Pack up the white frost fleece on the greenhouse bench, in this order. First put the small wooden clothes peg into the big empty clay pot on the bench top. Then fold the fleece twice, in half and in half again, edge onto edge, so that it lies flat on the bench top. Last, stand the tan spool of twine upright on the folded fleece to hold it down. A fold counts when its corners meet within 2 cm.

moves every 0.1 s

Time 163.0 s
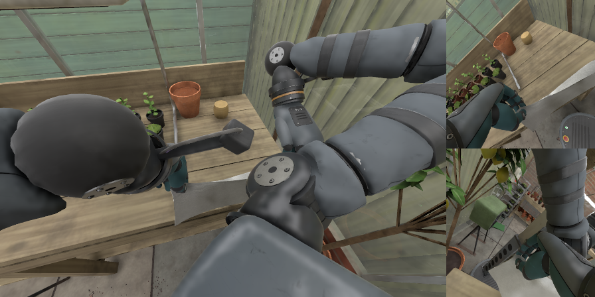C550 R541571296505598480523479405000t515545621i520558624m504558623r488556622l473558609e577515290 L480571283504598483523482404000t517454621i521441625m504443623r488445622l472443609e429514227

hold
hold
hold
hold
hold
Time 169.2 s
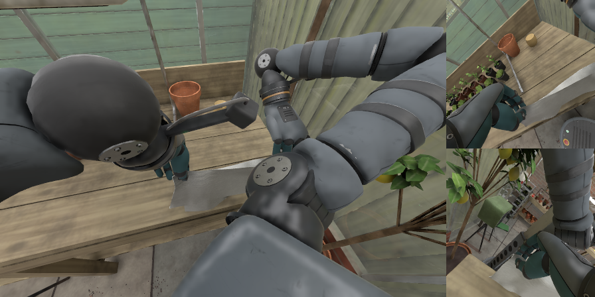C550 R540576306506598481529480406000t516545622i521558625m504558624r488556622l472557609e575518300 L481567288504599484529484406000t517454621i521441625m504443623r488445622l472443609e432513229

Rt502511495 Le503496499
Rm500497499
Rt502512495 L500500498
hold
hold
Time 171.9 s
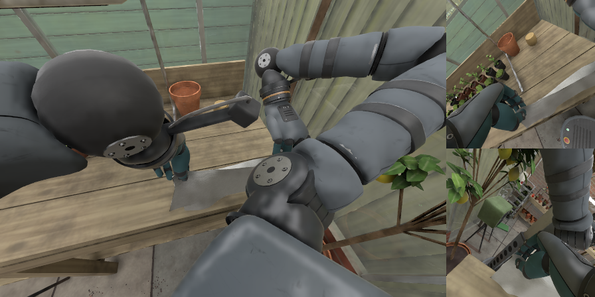C550 R540576306506598481529480406000t515545622i520558625m504558624r488555622l472556609e575518300 L481568288502598483529483406000t517454621i521441625m504443623r488445622l472443609e435510229

R499502500 L502503500498501507500e516489505
R499503500499500500500 L502504500497501508500e518490506
R499503499 L501504500498501507500e517491506
R499502499 L500503500499500505500e514493504
L501502499499500503500
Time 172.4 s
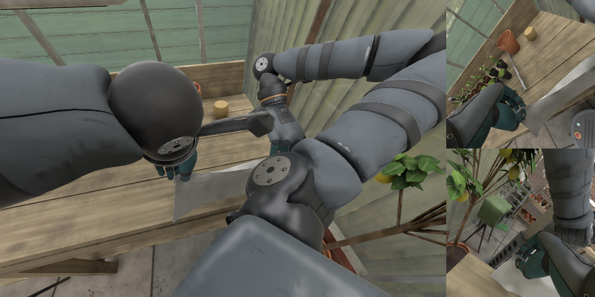C550 R539578306506598480528479406000t515545622i520558625m504557624r488555622l472556609e574519301 L480570289490597479530483406000t517454621i521441625m504443623r488445622l472443609e443505230

Le507497501
hold
hold
hold
hold
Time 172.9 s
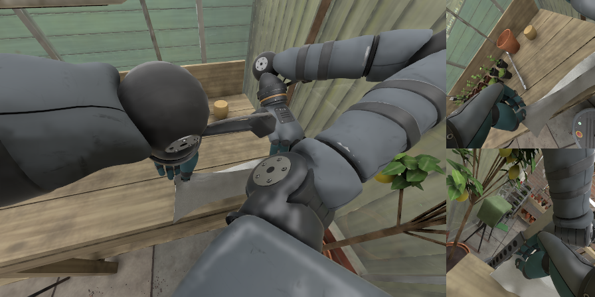C550 R539578306506598480528479406000t515545622i520558625m504557624r488555622l472556609e574519302 L481570289489597478530483406000t517454621i521441625m504443623r488445622l472443609e444504230

hold
hold
hold
hold
hold
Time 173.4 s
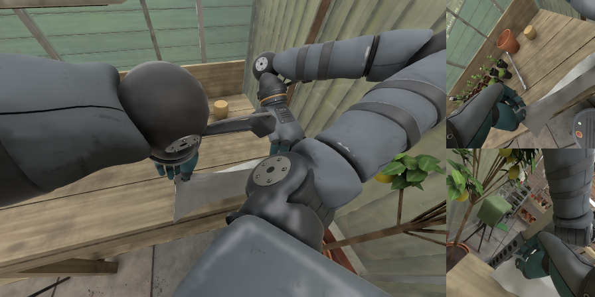C550 R539578306506598480528479406000t515545622i520558625m504557624r488555622l472556609e574519301 L481570289489597478530483406000t517454621i521441625m504443623r488445622l472443609e444504230

hold
hold
hold
hold
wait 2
R500502499 L500502499
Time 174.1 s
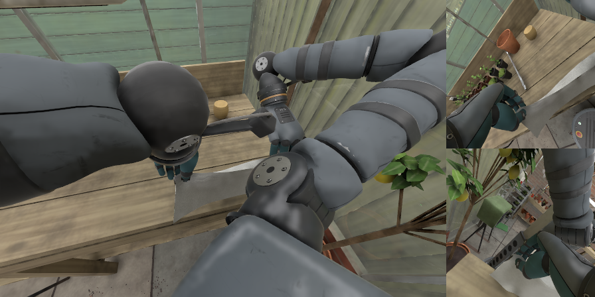C550 R539578306506598480528479406000t515545622i520558625m504557624r488555622l472556609e574519301 L481570289489597478530483406000t517454621i521441625m504443623r488445622l472443609e444504230

R500505500 L499505500
R500509502 L499510501
R500513503 L499514502500500501500
R499513503501501500500 L499515504
R499510504 L499514505
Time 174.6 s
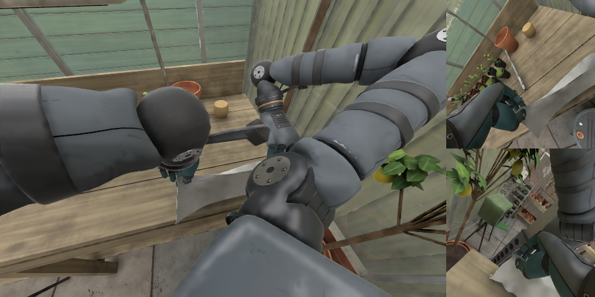C550 R539584308506598480528479406000t515545622i520558625m504557624r488555622l472556609e574521304 L480576290488597478530483406000t517454621i521441625m504443623r488445622l472443609e445506233

R499507504 L498513505501500498500e495512509
R498504505 L497512505501500497500e489517509
R498502505501500500500 L497513504501500496500e489517507
R499501505 L497514504502500495500e488518505
R499501504 L498513502503500495500e484522504
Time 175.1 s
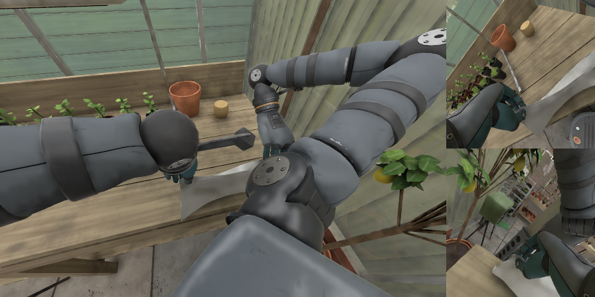C550 R538586311506598481527480406000t515545622i520558625m504557624r488555622l472556609e573522307 L479584294494598480529482406000t517454621i521441625m504443623r488445622l472443609e439514236

R499502504501500500500 L498513502502499494500e483525504
R498503505 L498515503502499494500e484527504
R498506508501500501500 L497515505502499495500e486527504
R497511511 L497516508502500497500e491527506
R496516514 L496516512502500499500e495527507
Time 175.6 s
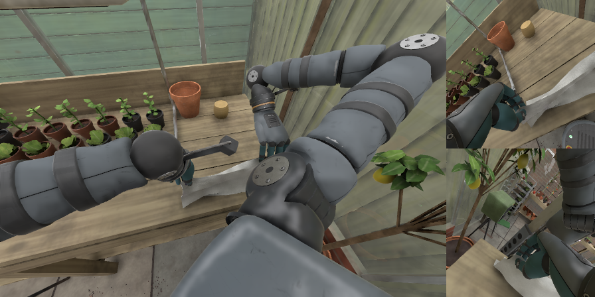C550 R536590316505598482527481406000t515545622i520558625m504557624r488555622l472556609e571525311 L478592297504599484528483406000t517454621i521441625m504443623r488445622l472443609e431529239

R496518517r500499500 L496517513502500500500e498527508
R495519518501500500500 L495517514502500500500e500527508
R495520518 L495517514502500501500e501526507
R495519518 L496517514502500501500e503525507
R495519518 L496516513502500501500e503526506
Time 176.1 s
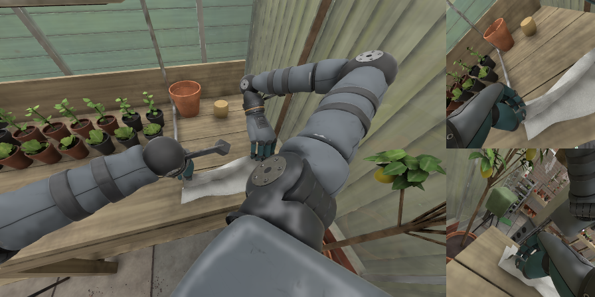C550 R533600327505598482527481406000t515545622i520558625m504557624r488554622l472556609e566533320 L475601306504599487528486405000t517454621i521441625m504443623r488445622l472443609e431543242

R495519518 L496516513502500500500e503527505
R495518517e493511508 L496516513502500500500e505526504
R495517515502500500500e489518511 L496515512502500501500e507524504
R496513511 L497511508502500501500e505517503
R498508507 L499507504e504512502
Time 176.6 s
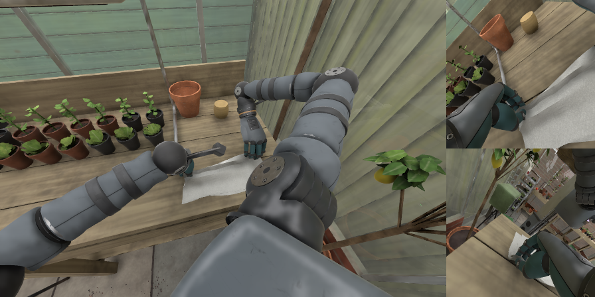C551 R531610336505598483527482405000t515545622i520558625m504558624r488554622l472556609e561542326 L473610313503599489529489405000t517454621i521441625m504443623r488445622l472443609e433555244

L500503501e503508501
L500500499
hold
hold
hold
hold
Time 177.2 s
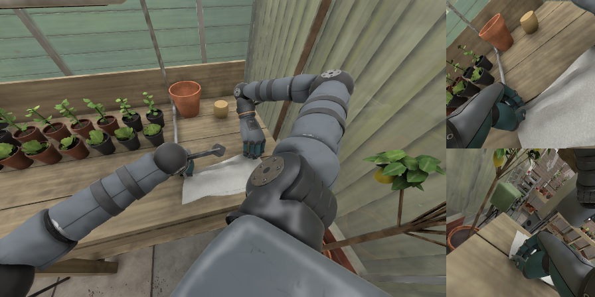C550 R530611337505598483527483405000t515545622i520558625m504558624r488554622l472556609e560543327 L473611314503599490529489405000t517454621i521441625m504443623r488445622l472443609e433558244

R501496496 L501496496
R503492492499499500500 L502491492499500500500
R505486486 L504483487498500500500
R506481480499500500500 L505476483497500501500
R507477475498500500500 L507471479496500501500
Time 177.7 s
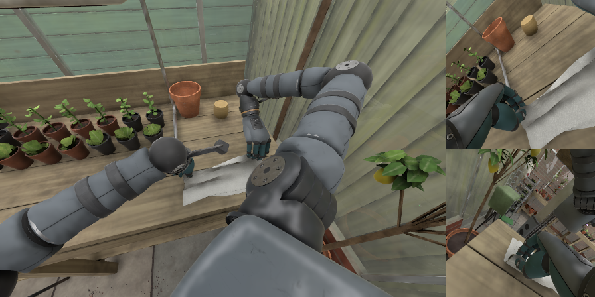C550 R533604330505598482528481406000t515545622i520558625m504558624r488554622l472556609e563538323 L474603308502599486529486405000t517454621i521441625m504443623r488445622l472443609e432554243

R508475473e504491493 L508469477496500501500e499474500
R508474473e512481483 L507467477497500502500e500462498
R508474473499500500500 L507466477497501504500e503457497
R508473473 L508466477497501504500e507456496
R507473474 L508467478498500504500e509454492
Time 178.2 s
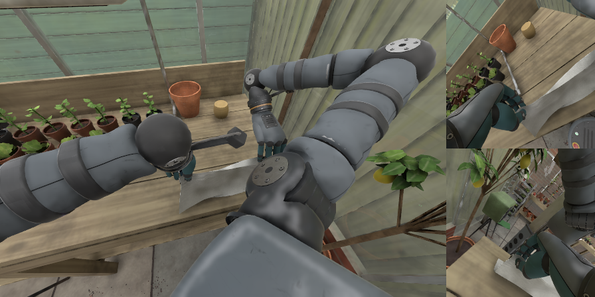C550 R537590316506598480529479406000t515545622i520558625m504557624r488554622l472556609e570526313 L478584296496598481529483406000t517454621i521441625m504443623r488445622l472443609e432534241

R507473475 L507467480499500505500e512454490
R506473477 L506468482498501505500e515458489
R505477482 L505473486498501504500e514467489
R503483487 L503480490499500503500e511475490
R501490493 L501489494e508484494
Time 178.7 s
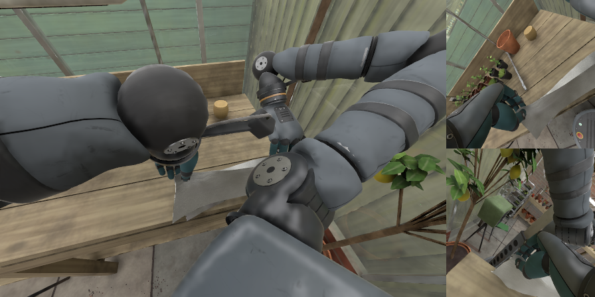C550 R539578307506598480529479406000t515545622i520558625m504557624r488554622l472556609e574520302 L480570289489597479530483406000t517454621i521441625m504443623r488445622l472443609e438513235

R501496497 L500495497e505491496
Le503496499
hold
hold
hold
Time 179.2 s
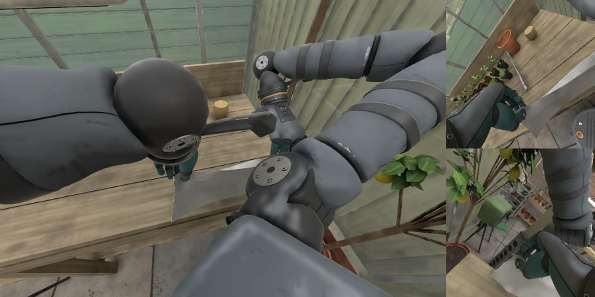C550 R539578307506598480529479406000t515545622i520558625m504557624r488554622l472556609e575519301 L480569289489597479530483406000t517454621i521441625m504443623r488445622l472443609e440511234

hold
hold
hold
hold
hold
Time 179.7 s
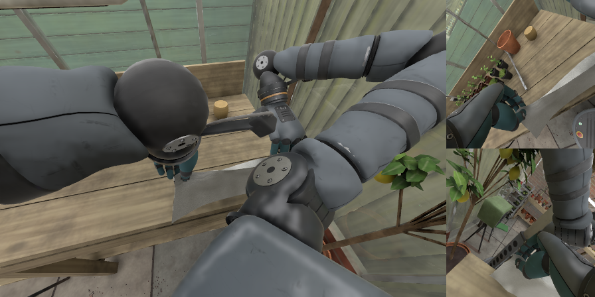C550 R539578307506598480529479407000t515545622i520558625m504557624r488554622l472556609e575519302 L481569289489597479530483406000t517454621i521441625m504443623r488445622l472443609e440511234

hold
hold
hold
hold
hold
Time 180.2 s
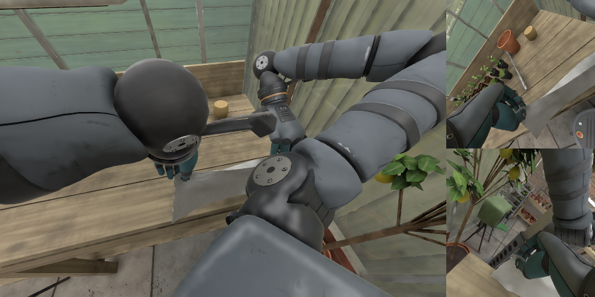C550 R539578307506598480529479407000t515545622i520558625m504557624r488554622l472556609e575519302 L481569289489597479530483406000t517454621i521441625m504443623r488445622l472443609e440511234

hold
hold
hold
hold
hold
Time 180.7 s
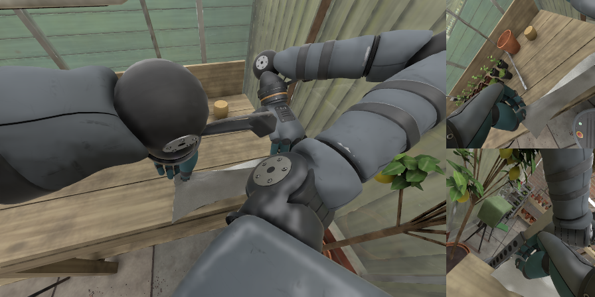C550 R539578307506598480529479407000t515545622i520558625m504557624r488554622l472556609e575519302 L481569289489597479530483406000t517454621i521441625m504443623r488445622l472443609e440511234

hold
hold
hold
hold
hold
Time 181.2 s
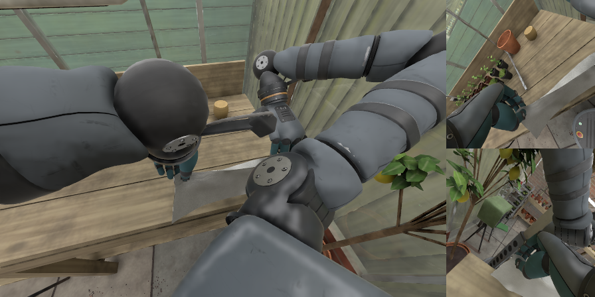C550 R539578307506598480529479407000t515545622i520558625m504557624r488554622l472556609e575519302 L481569289489597479530483406000t517454621i521441625m504443623r488445622l472443609e440511234

hold
hold
hold
hold
hold
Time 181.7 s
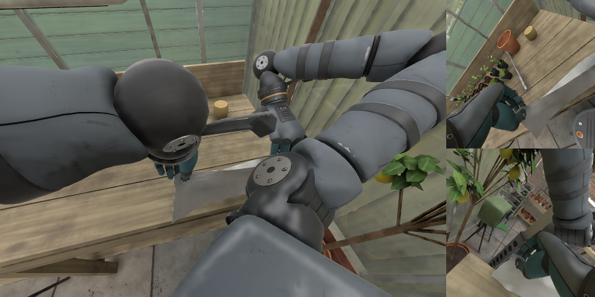C550 R539578307506598480529479407000t515545622i520558625m504557624r488554622l472556609e575519302 L481569289489597479530483406000t517454621i521441625m504443623r488445622l472443609e440511234

hold
hold
hold
hold
hold
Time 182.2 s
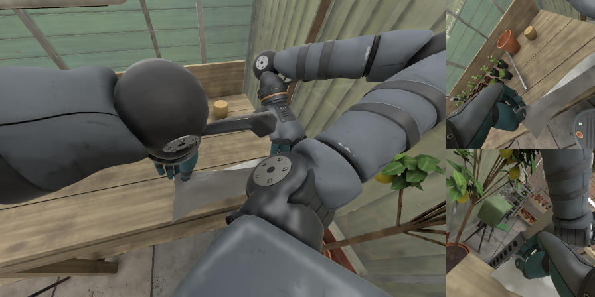C550 R539578307506598480529479407000t515545622i520558625m504557624r488554622l472556609e575519302 L481569289489597479530483406000t517454621i521441625m504443623r488445622l472443609e440511234

hold
R500501499 L500501502
R500503500 L500504505e506497502
R500506503 L499508508e509495502
R500508504 L499510510e507500505
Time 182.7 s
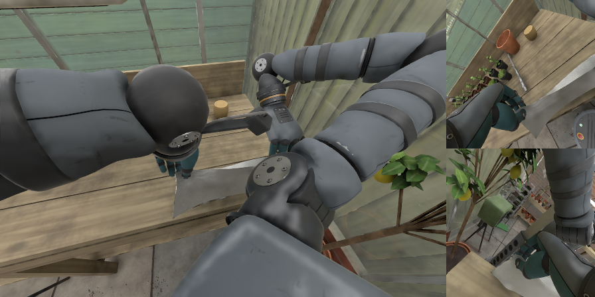C550 R539580308506598480529479407000t515545622i520558625m504557624r488554622l472556609e574520303 L480572292489597479530483406000t517454621i521441625m504443623r488445622l472443609e442509234

R499509504 L499513510501500500500e504505508
R499509504 L498515509502500500500e501508508
R499508504 L497514509503501500500e498512508
R499506504 L497513510505501501500e498512508
R499505504 L497513511506500500500
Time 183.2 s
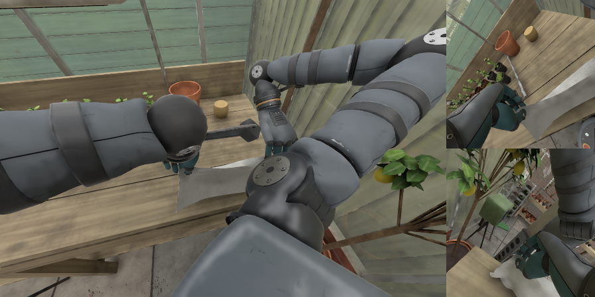C550 R538584311506598480529479407000t515545622i520558625m504557624r488554622l472556609e573522306 L479580298488598484529488405000t517454621i521441625m504443623r488445622l472443609e442514238

R499504503 L497514511506500500500e496513507
R499503502 L497513511507501500500e492519507
R499502502 L497512510507501500500e492520507
R499501501 L497509507506500500500e494517505
R499500500 L499506504504500500500e496512504
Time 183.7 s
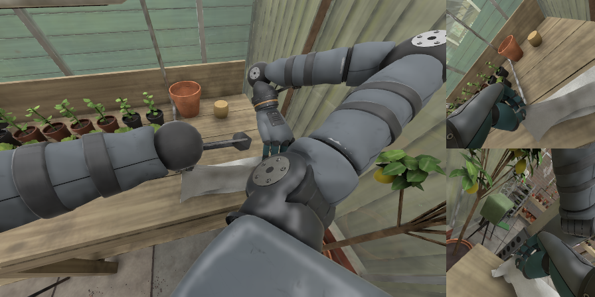C550 R538586313506598480529479407000t515545622i520558625m504557624r488554622l472556609e572523308 L477586305488599495528499404000t517454621i521441625m504443623r488445622l472443609e438523241

R500500499 L499503501e498507502
L500500499501500500500
hold
hold
hold
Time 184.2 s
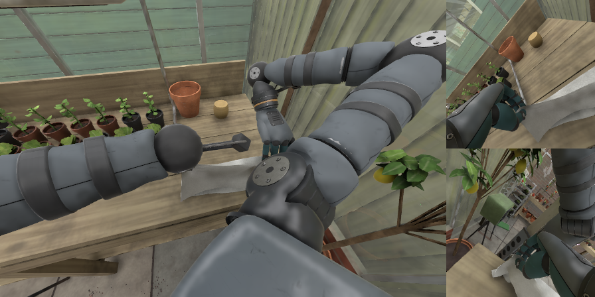C550 R538586313506598480529479407000t515545622i520558625m504557624r488554622l472556609e572523308 L477587305488599496528500404000t517454621i521441625m504443623r488445622l472443609e437524241

hold
hold
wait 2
R501497497 L500500498501500500500
R501493495 L501500497e497507502
R502489492 L502499495502500500500e496509502
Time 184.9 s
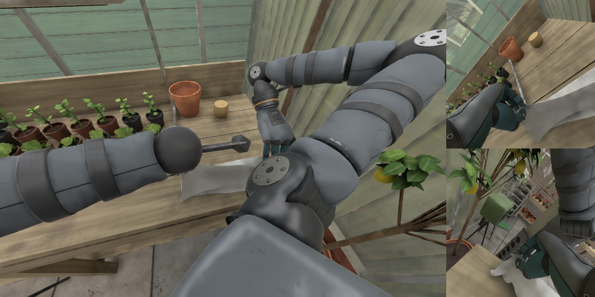C550 R538585312506598480529479407000t515545622i520558625m504557624r488554622l472556609e572523308 L477587305489599497528501404000t517454621i521441625m504443623r488445622l472443609e436525241

R502487490 L501498495504500500500e496507500
R502489490 L501498495e497504499
R502492494 L501499496502500500500
R500499501
R498505507 L500501500501500500500
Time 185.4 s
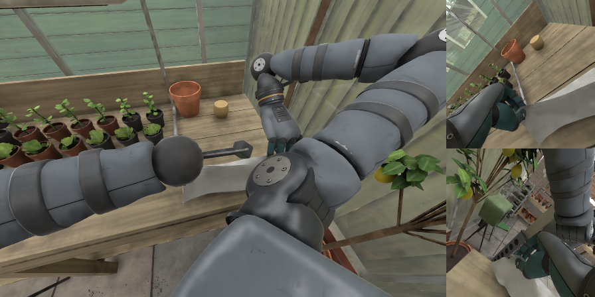C550 R538580310506598480529479406000t515545622i520558625m504557624r488554622l472556609e574521305 L477586304489599502528505404000t517454621i521441625m504443623r488445622l472443609e435527241

R498509512 L499502502502500500500
R497510515 L499503502502500500500
R496510516 L499504502503500500500
R496510516 L499504502504500499500e496512502
R497508513i500489496 L499503502504500499500e495515502
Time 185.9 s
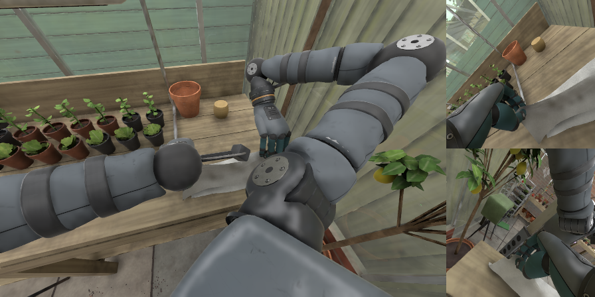C550 R536586318506598479528479407000t515545622i520558625m504557624r488554622l472556609e570526312 L477588306489599507528509405000t517454621i521441625m504443623r488445622l472443609e433530241

R498506508 L499503501503500499500e497512502
R500503503 L500501500502500500500e499505501
Le502502502
hold
R500499499
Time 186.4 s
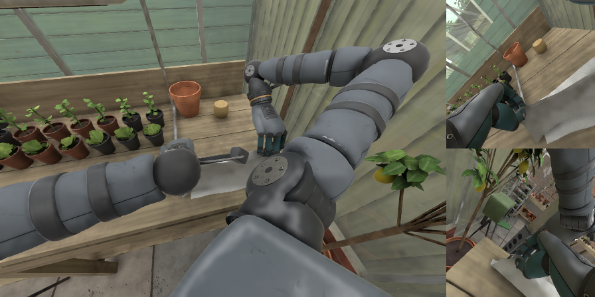C550 R536587321506598480529479407000t516545622i521558625m504557624r488554622l472556609e569527314 L477589307489599510528512405000t517454621i521441625m504443623r488445622l472443609e432533241

hold
hold
L500500498
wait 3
R498499497 L498499498
R495498496 L495499497
